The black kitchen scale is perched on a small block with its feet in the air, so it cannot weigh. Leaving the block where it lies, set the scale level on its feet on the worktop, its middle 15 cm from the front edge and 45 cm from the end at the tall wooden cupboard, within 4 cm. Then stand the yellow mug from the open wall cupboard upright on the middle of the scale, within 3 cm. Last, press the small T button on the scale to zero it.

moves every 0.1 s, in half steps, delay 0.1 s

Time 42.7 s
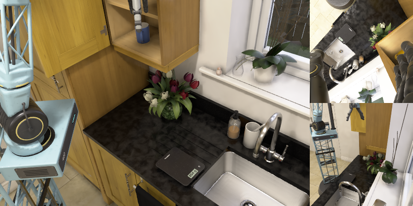C540 R471633553500600500496500600152t500408676i530590678m500590678r470590678e395549466

hold
R502514494500502500500
R508538484500506500500
R513564473500510500500
R518582466500514500500
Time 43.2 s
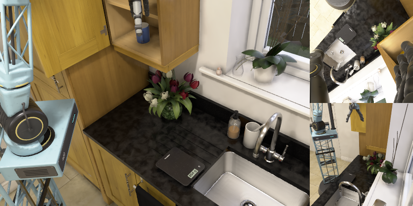C540 R472637552500600500498500600152t500408676i530590678m500590678r470590678e396549466

R519594462500516500500
R520598460500516500500
R520598460500514500500
R522598461500514500500
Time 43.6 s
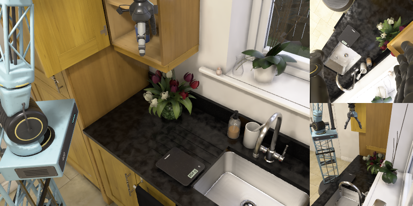C540 R476658543499600499511501599152t500408676i530590678m500590678r470590678e398550466

R523598463500516500500
R525600464501516498500
R524600466499516497500
R526598467498516499500
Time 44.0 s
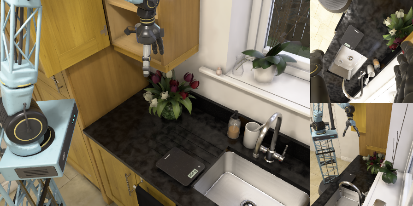C540 R481679535499600499522501598152t500408676i530590678m500590678r470590678e405552469

R528598467500516500500
R530600468501516498500
R529600470501516498500
R527598471500514500500e552532533
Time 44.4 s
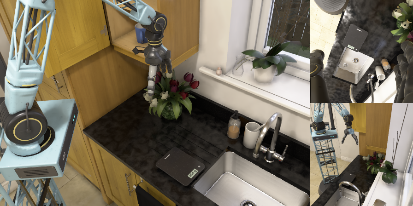C540 R486698529499600499532502595152t500408676i530590678m500590678r470590678e415557474

R529598470500514500500
R529600470501516498500
R528600467501516498500
R526598467501516498500
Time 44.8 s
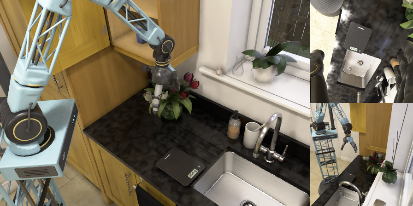C540 R493722522498600499544502590152t500408676i530590678m500590678r470590678e427564480

R528598467501516498500
R528600467501516498500
R526600467498516499500
R524598466498514499500
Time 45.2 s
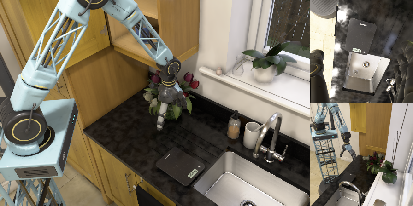C540 R498740516498600499553502585152t500408676i530590678m500590678r470590678e441575485

R524598468501514498500
R524600468501514498500
R522602472501512498500
R518604477501510498500
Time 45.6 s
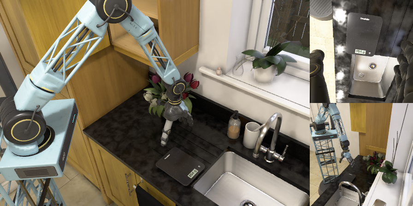C540 R504764509498600498563503578152t500408676i530590678m500590678r470590678e455589488

R513604481501510498500
R509602486501508498500
R505594491
R504582495
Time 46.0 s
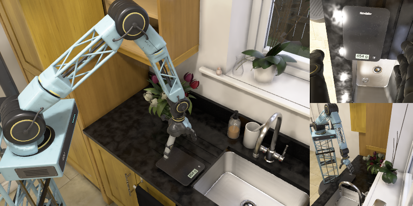C540 R506783505498600498567503574152t500408676i530590678m500590678r470590678e467606491

R501564496
R501548498
R500530500
R500514500500502500500
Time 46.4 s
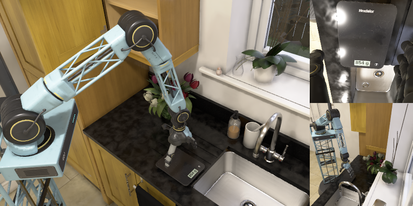C540 R506799504498600498567503574152t500408676i530590678m500590678r470590678e473618492

hold
hold
hold
Rt500494497i500506497m500506497r500506497
Rt500485491i500515492m500515492r500515492
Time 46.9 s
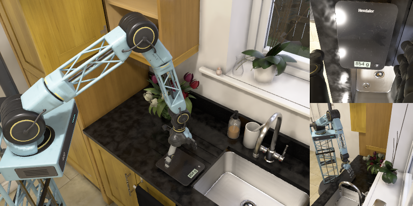C540 R507800504498600498568503573152t500407676i530590678m500590678r470590678e474620493

Rt500478484i500523486m500523486r500523486
Rt500477482i500522485m500522485r500522485
Ri500515489m500515489r500515489
Rt500491492
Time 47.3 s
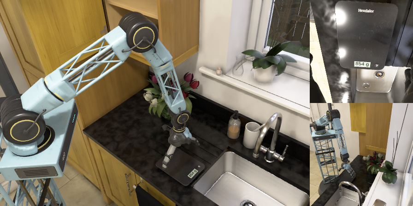C540 R507800504498600498568503573152t500386661i530614664m500614664r470614664e474620493

hold
hold
R500522500
R498546499
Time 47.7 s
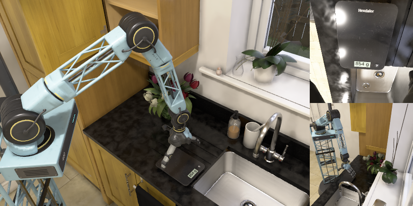C540 R507800504498600498568503573152t500381656i530618661m500618661r470618661e474620493

R499570497
R499576497
R497572497
R497562497
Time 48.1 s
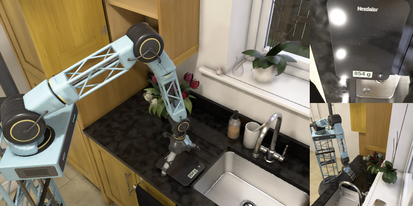C540 R506814504497600498568503573152t500381656i530618661m500618661r470618661e478631494

R496548494
R494536494
R496518494
R497506497
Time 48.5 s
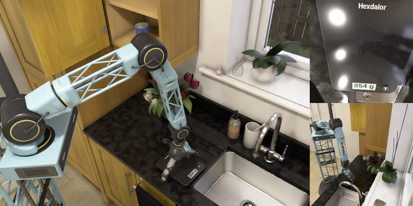C540 R505824503498600498568503573152t500381656i530618661m500618661r470618661e481641495

hold
hold
Rt500501502i500499501m500499501r500499501
Rt500505505i500494503m500494503r500494503
Rt500509507i500491505m500491505r500491505
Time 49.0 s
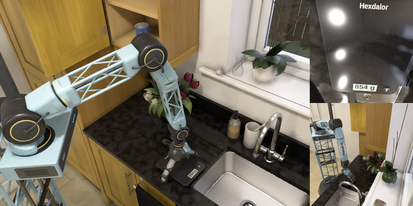C540 R505824503498600498568503573152t500381657i530618661m500618661r470618661e481642495

Rt500511509i500489507m500489507r500489507
Rt500512509i500489508m500489508r500489508
Rt500511509i500489508m500489508r500489508
Rt500512508i500501499m500501499r500501499
